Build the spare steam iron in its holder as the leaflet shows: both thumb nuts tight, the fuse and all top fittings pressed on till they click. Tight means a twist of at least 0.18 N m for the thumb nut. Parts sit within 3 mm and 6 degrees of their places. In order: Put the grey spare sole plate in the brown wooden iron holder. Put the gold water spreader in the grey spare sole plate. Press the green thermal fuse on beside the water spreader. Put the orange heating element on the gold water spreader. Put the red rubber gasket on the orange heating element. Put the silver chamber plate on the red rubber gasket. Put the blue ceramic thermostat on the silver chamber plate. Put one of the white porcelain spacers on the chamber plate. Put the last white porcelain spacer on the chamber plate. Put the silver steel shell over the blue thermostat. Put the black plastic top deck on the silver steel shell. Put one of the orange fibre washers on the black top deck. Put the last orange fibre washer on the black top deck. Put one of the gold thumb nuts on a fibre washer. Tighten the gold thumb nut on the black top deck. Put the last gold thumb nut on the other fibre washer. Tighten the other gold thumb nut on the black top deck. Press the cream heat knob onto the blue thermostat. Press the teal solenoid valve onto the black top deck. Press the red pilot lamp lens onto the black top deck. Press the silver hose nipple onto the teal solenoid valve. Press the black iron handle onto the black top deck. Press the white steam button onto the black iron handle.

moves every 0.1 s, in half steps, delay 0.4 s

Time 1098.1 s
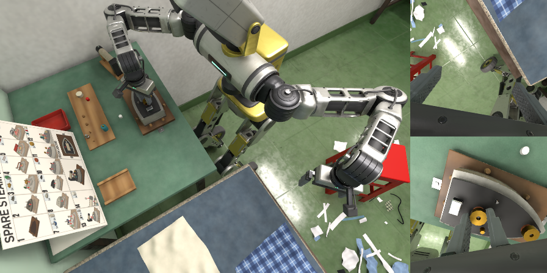C564 R436692380500600500415500552024e412649447 L585681291500600500404500529110e628644346

R497500497501602501500
R497500497501602501500e499494499
R499500499501604501500
R497500500501604501500
R497500500500600500500
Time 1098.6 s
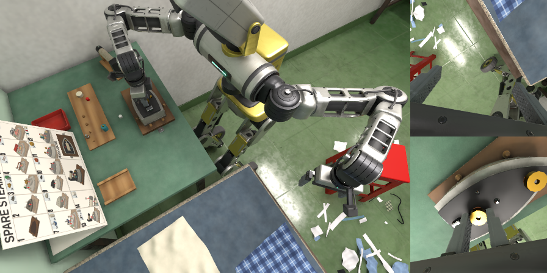C564 R436692380501600500496500600024e412650447 L585681291500600500404500529110e628644346

R497500500500570500500
hold
hold
hold
R499500499500500500515
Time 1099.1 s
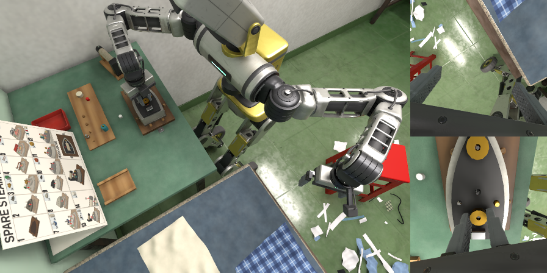C564 R436692380500600500573500568024e412649447 L585681291500600500404500529110e628644346

R497500500501500501505
hold
R500500500500500500500
R501500499500484500500
R500500500500444500500e500496500
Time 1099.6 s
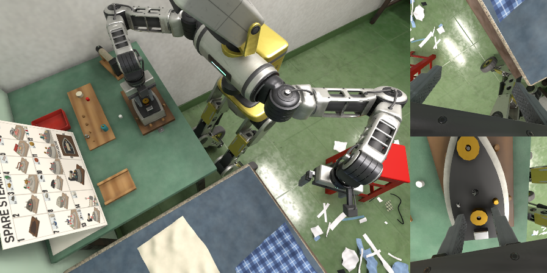C564 R436692380500600500581500558037e412649447 L585681291500600500404500529110e628644346

R500500500500410500500
R501500501499398499500
R500500500500396500500
R500500500500398500500
R500500500500398500500
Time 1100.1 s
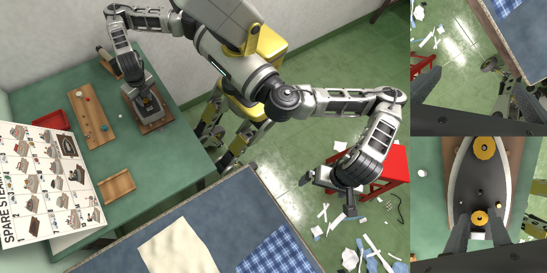C564 R436692380500600500569500572029e412649446 L585681291500600500404500529110e628644346

R500500500500396500500e500496503
R500500500500396500500
R500500500500398500500
R500500500500398500500
R500500500500396500500
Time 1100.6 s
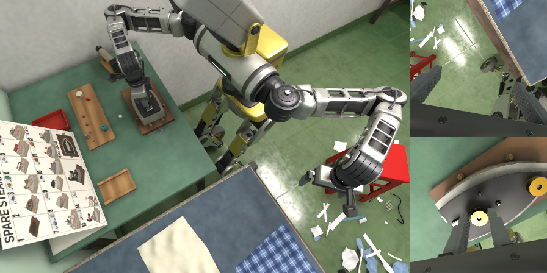C564 R436692380500600500469500595029e412650447 L585681291500600500404500529110e628644346

R500500500500396500500
R500500500500398500500
R500500500500398500500
R500500500500396500500
R500500500500396500500e500496500
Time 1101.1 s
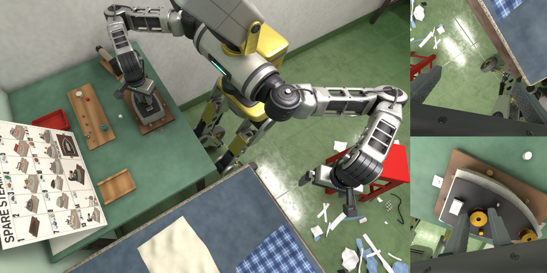C564 R436692380500600500404500527029e412650447 L585681291500600500404500529110e628644346

R500500500500398500500
R500500500501398499500
R500500500501396499500
R500500500500396500500
R500500500499398499500
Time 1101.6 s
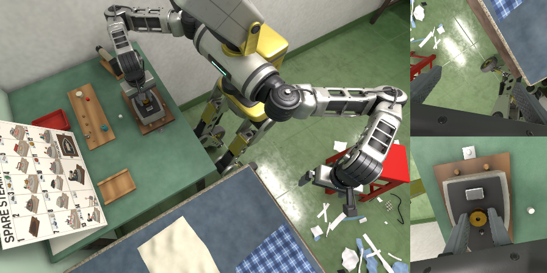C564 R436692380499600500418499443029e412650447 L585681291500600500404500529110e628644346

R500500500500398500500
R500500500500398500500e500496500
R500500500500396500500
R500500500500396500500
R500502500500398500500
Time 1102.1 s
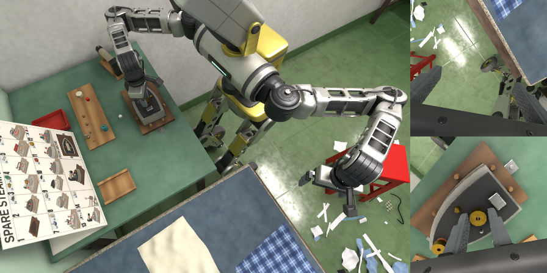C564 R436692380500600500511500401029e412651446 L585681291500600500404500529110e628644346

R500502500500398500500
R500500500500396500500
R500500500500396500500
R500502500500414500500
R500502500500454500500
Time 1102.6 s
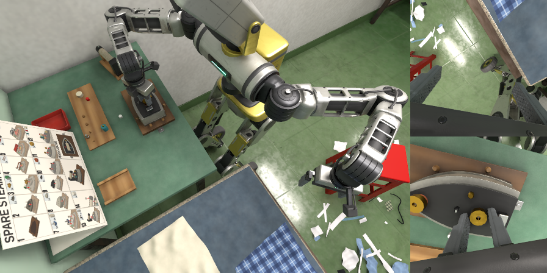C564 R436692380500600500588500453029e412651446 L585681291500600500404500529110e628644346

R500500500500486500500
hold
hold
R500500500500500500493
hold
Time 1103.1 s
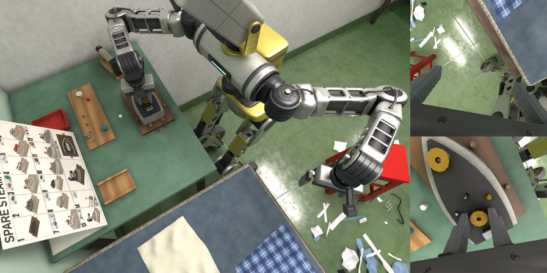C564 R436692380500600500598500521029e412652446 L585681291500600500404500529110e628644346

R500500500500500500493
R499500499500502500493
hold
R499500499500500500493
R499500499500516500500e498492504
R499500499500556500500
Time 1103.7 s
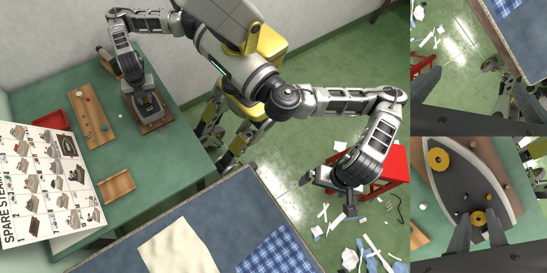C564 R436692380500600500598500522023e412652446 L585681291500600500404500529110e628644346

R499500499500590500500
R500500500500602500500
R500500500500604500500
R500500500500604500500
R500500500500602500500
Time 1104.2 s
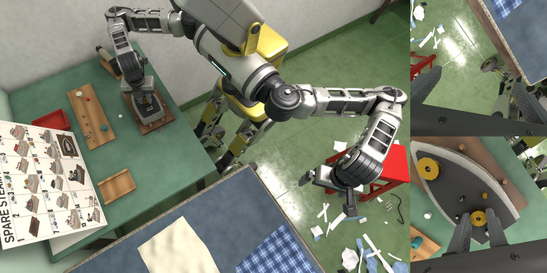C564 R436692380500600500600500494023e412651446 L585681291500600500404500529110e628644346

R500500500500602500500e500494500
R500500500500604500500
R500500500500604500500
R500500497500604500500
R500500497500606500500
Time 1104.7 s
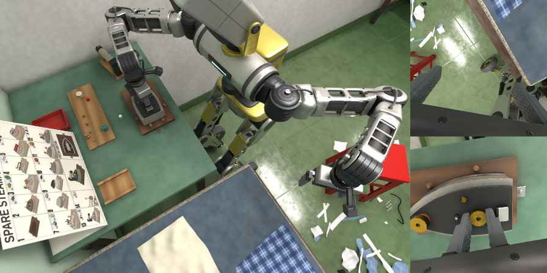C564 R436692380500600500551500414023e412652447 L585681291500600500404500529110e628644346

R500500497500606500500
R500500497500604500500
R499500499499604501500e500492506
R499500499499606501500
R499500499500606500500
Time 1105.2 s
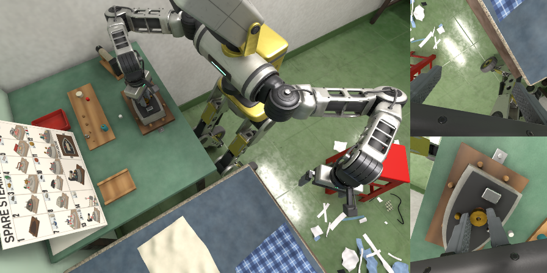C564 R436692380500600500458500409025e412651447 L585681291500600500404500529110e628644346

R499502499500604500500
R499502499500588500500
R499500499500548500500
R500500500500516500500
hold
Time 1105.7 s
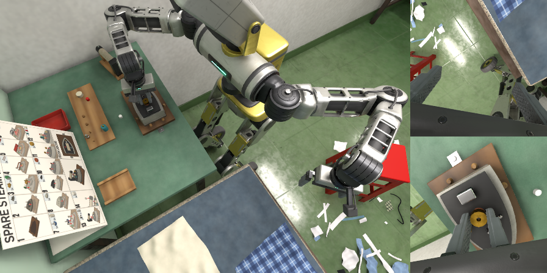C564 R436692380500600500401500484023e412650447 L585681291500600500404500529110e628644346

hold
R499500501500530500500
R499500501501558501500
R500500500501568501500
R499500499500570500500
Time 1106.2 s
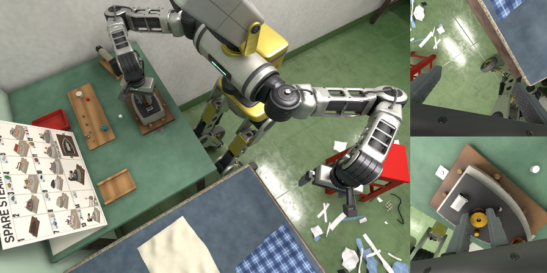C564 R436692380500600500401500514024e412650447 L585681291500600500404500529110e628644346

R500500500500568500500e500492500
R500500500500566500500
R500500500500570500500
R500500500500570500500
R501500499500570500500
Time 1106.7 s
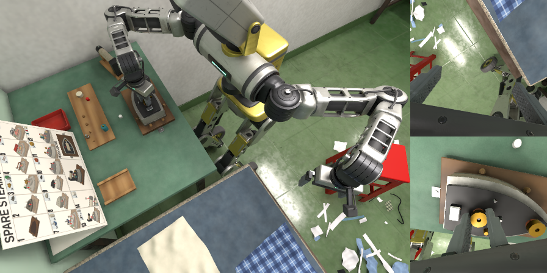C564 R436692380500600500422500563023e412651447 L585681291500600500404500529110e628644346

R501500499500570500500
R501500499500568500500
R501500499500566500500
R501500499500570500500
R500500497500566500500
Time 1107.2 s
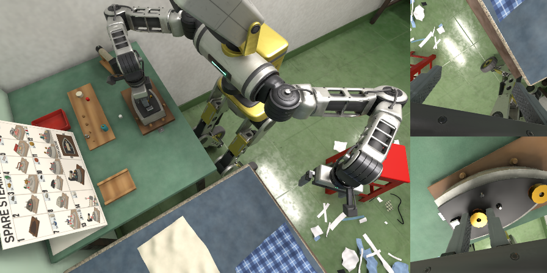C564 R436692380500600500469500595024e412650447 L585681291500600500404500529110e628644346

R500500497499540501500
R500500497499514501500
hold
hold
R500500497500520500500
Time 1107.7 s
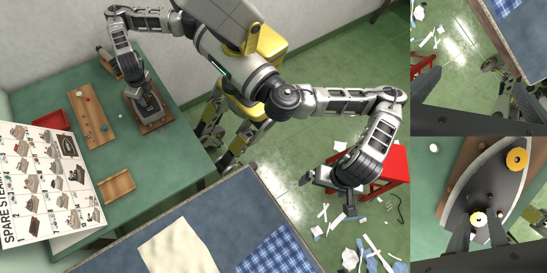C564 R436692380500600501534499594024e412650447 L585681291500600500404500529110e628644346

R500500497500540500500e499492501
R499500499500546500500
R499500499500542500500
R499500499500526500500
hold
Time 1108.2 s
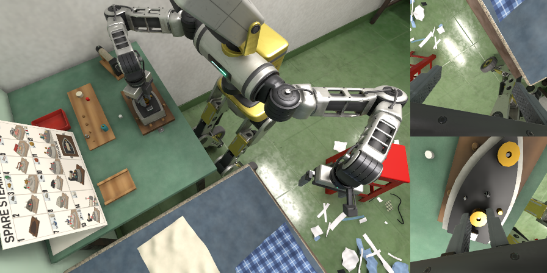C564 R436692380500600501546500589024e412650447 L585681291500600500404500529110e628644346

hold
R500500497499528501500
R500500497499550501500
R499500499500538500500
hold
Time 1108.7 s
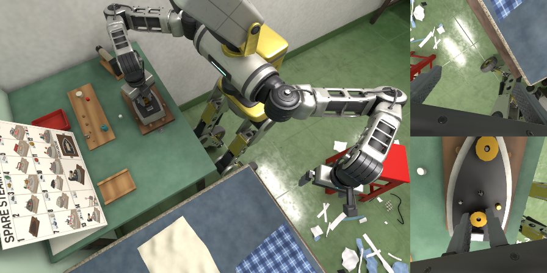C564 R436692380500600501566499575023e412649447 L585681291500600500404500529110e628644346

hold
R499500499500502500514
R499500499500502500505
hold
hold
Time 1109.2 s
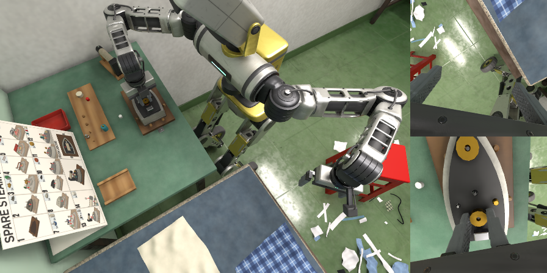C564 R436692380500600501582500558024e412649447 L585681291500600500404500529110e628644346

R500500500500494500500
R500500500500460500500
R500500500500420500500
R500500500499400499500
R500500500499398499500
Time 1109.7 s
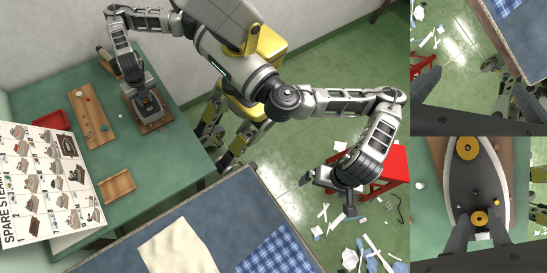C564 R436692380500600501582500557029e412649446 L585681291500600500404500529110e628644346

R500500500500398500500e500496500
R500500500500396500500
R500500500500396500500
R500500500500396500500
R500500500499396501500
